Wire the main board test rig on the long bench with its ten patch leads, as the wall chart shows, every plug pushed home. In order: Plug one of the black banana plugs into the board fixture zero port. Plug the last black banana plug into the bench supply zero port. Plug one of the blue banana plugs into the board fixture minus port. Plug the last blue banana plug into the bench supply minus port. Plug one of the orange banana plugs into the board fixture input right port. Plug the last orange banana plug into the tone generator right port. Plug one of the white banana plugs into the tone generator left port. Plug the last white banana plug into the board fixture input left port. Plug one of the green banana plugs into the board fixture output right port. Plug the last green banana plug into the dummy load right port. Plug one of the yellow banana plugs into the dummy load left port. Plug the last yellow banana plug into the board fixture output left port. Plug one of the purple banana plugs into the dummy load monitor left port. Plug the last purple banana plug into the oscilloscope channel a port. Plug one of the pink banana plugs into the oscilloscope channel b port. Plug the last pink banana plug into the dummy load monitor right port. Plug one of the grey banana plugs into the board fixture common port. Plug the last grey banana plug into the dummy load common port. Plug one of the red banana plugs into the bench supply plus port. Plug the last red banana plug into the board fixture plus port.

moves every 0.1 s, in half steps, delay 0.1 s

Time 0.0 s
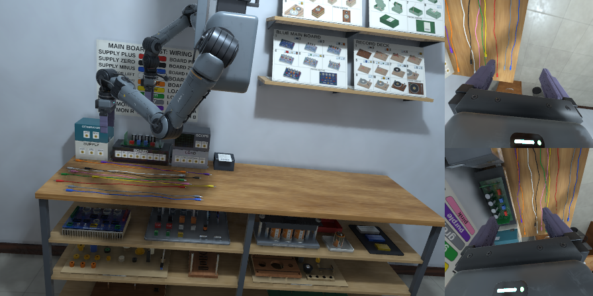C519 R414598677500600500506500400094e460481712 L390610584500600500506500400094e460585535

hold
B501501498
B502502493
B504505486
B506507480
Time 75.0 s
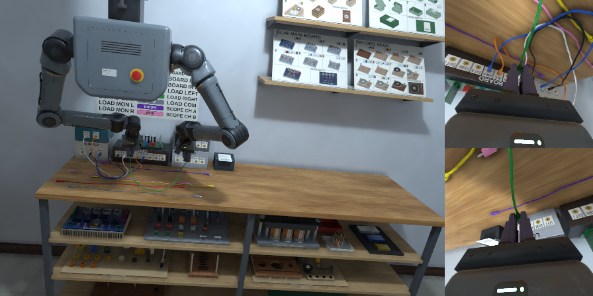C519 R473667661508591542402500518010e524597569 L398666657485591539406500465010e323605597

R510530563500476500500e475522529 L578530570501528498500
R507534560502478501500e480516540 L566534566501526498500
R502536560502482501500 L551538562498524499500
R501536551500486500500 L528536552498520499500
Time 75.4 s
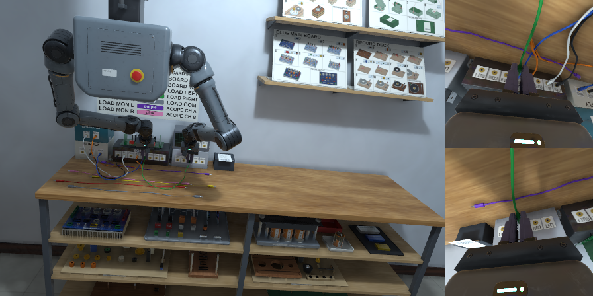C519 R475674675500591542400500501010e518602575 L414674672493591542401499485010e339605606

R497532540500490500500 L508532542501514498500
R496522522500494500500 L497522523501508498500
L498508506
hold
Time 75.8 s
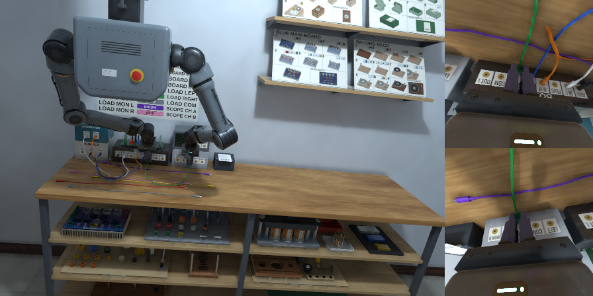C519 R474680683498591542400500494010e515603583 L416680680498591542400500494010e344603611

hold
hold
R499498512 L500500510
R500498520 L501498518
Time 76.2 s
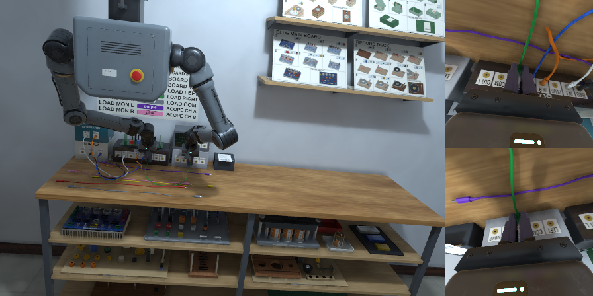C519 R474680682498591542400500494010e515603583 L416680680498591542400500494010e344603611

R499496522 L501496521
R499498517 L498498519
R499500514 L499500514
R499498517 L499498517502500501500
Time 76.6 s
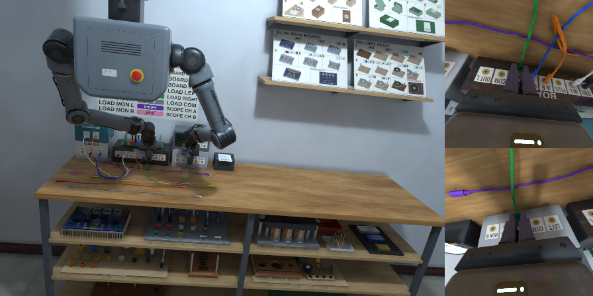C519 R474680686498591542400500494010e513604586 L417679683498591542400500494010e346602612

R499496514502500501500
hold
L500498507
hold
R499496512 L500498510
R499494522 L498496519503500500500
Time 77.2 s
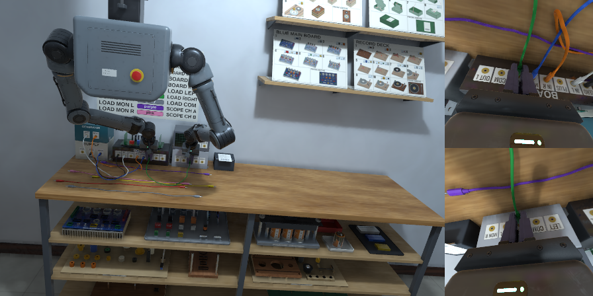C519 R474680687498591541400500494010e513604588 L417679684497591542400500494010e347602613

R498490532504500501500 L498494529504500501500
R498488539506500502500 L497490540
R497486543509500502500 L497488546506500499500
R498488532507500500500 L498490532
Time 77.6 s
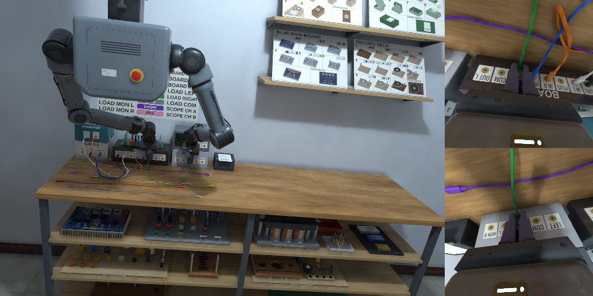C519 R474680688497591541400500494010e511605590 L417679686497591541400499494010e349601614

R501492516504500501500 L499494517
R500496503 L500498507504498498500
R501498496502500501500 L500500497
R502500494 L500500497500500500500
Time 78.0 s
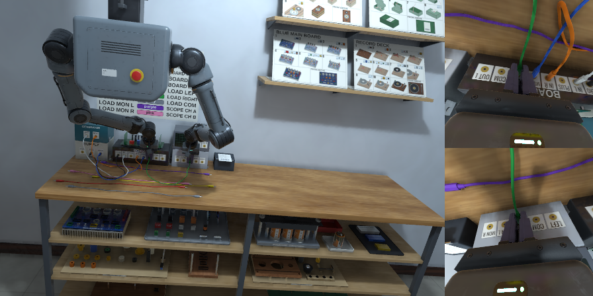C519 R474680689497591542400500494010e512605589 L417679686497591542400500494010e348602614

L500500497
hold
hold
R502500494498500499510 L500500497500500500510
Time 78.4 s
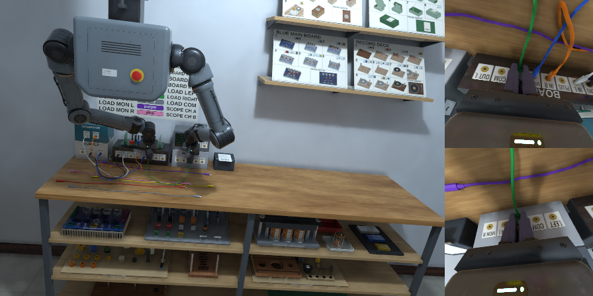C519 R474680689497591542400499494010e512605588 L417679686497591542400500494010e348602613

hold
R500500493
hold
hold
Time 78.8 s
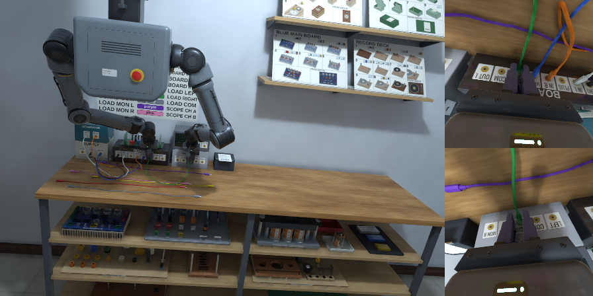C519 R474679688497591542400500494020e512605588 L417679686498591542400500495019e348602613

hold
R502490494500502500500 L500492493500498500500
R503476480 L500478477
R505468464500510500500 L499468462500490500500
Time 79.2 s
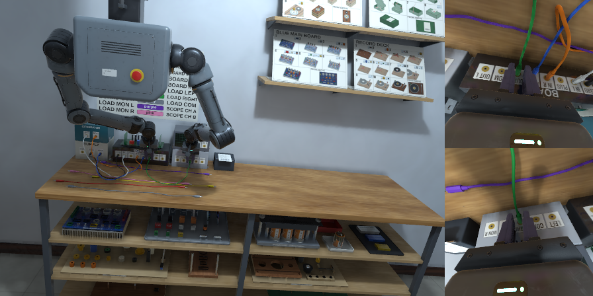C519 R474678687497591542400500495020e512605587 L416678685497591542400500494020e347602613

R508466453500524500500 L494464455502480501500
R514474455500532500500 L481472453502472501500
R520488460500534500500 L463484454500468500500
R525494464500536500500 L451494455500468500500
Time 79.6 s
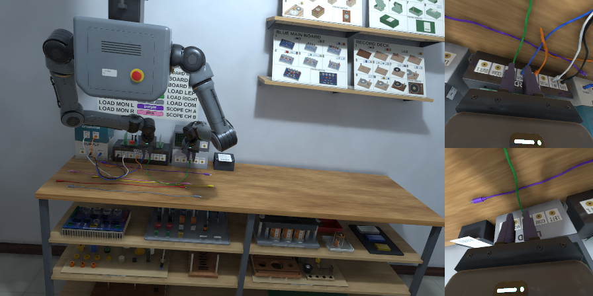C519 R477672678505591542401499513020e514604578 L413671675490591541403500478020e343604608

R526498462500536500500 L448496455500468500500
R528500461501536498500 L447498454499470502500
R528500461501536498500 L447498457499470502500
R528498464500536500500 L447498457500468500500
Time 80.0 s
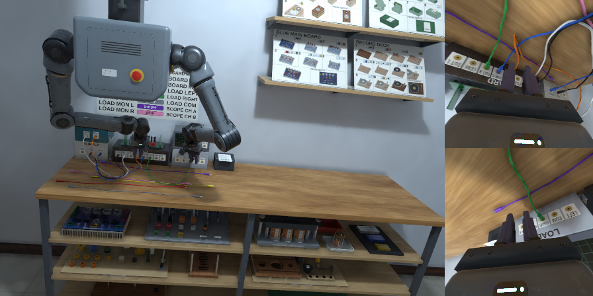C519 R483671669516591539408500539020e517602572 L402670665481591537411500455020e335606602

R526498462500536500500 L447496457502468501500
R525500461498536499500 L447498454502468501500
R528500464498536499500 L450500454500468500500
R526500462500536500500 L447500454500468500500
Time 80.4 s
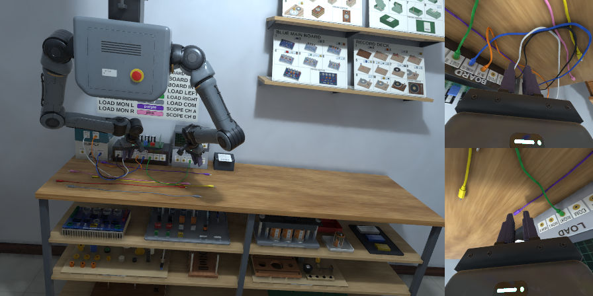C519 R489671661526591533423500563020e521599569 L390670655472590532424500435020e326606597

R528500461500534500500 L447500454499468502500
R526500462500534500500 L447500454499470502500
R528500461500536500500 L448500455500470500500
R525498461498536499500 L448502453500468500500
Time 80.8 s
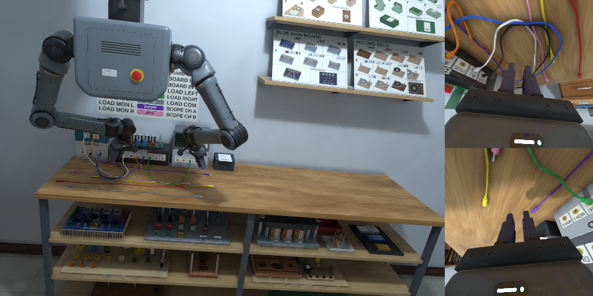C519 R494671652534591525442499582020e523597567 L378670645465591524442500419020e319605592

R525498461498536499500 L448502453500468500500
R525500461500536500500 L448500455499468502500
R524500458500536500500 L448500455499468502500e472492464
R525502461500534497500 L451504455500470500500e474492462
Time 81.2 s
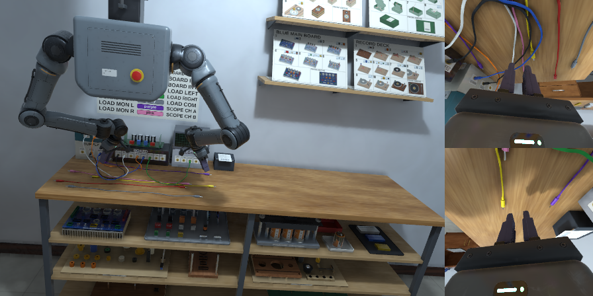C519 R500671643539591514467500594020e525595564 L367670635461591515464500407020e312603585

R522508464498534499500 L456510459502472501500e477492465
R517516475500530500500 L466518469502474501500e489496474
R508528486500522500500 L482528481500480500500
R504526495500512500500 L492526494500488500500
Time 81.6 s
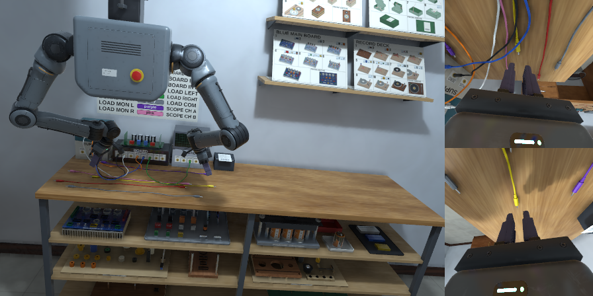C519 R504673637541591504490500600020e524595562 L358673626458591507484500401020e307601577

L500512500
R500502500 L500504500
hold
hold
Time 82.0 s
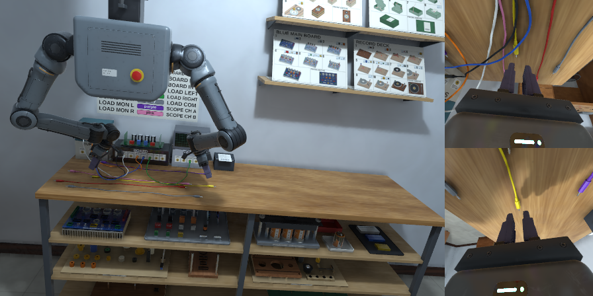C519 R504676636542591503494500600020e521597562 L358676626458591506487500401020e308602576

R504516501500502500500
R510532500500504497500
R510540500501504498500
R510540500500504500500
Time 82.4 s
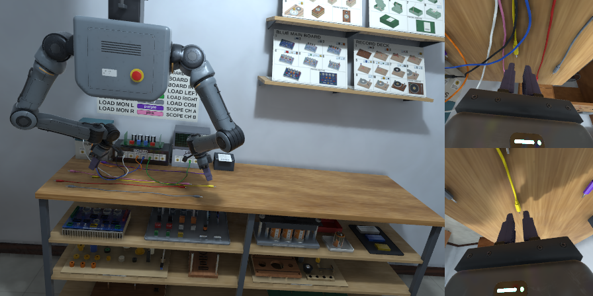C519 R506680636543590502496500600020e520598562 L358676626458591506487500401020e308602576

R506538499
R502532501
R500522500
R500516500
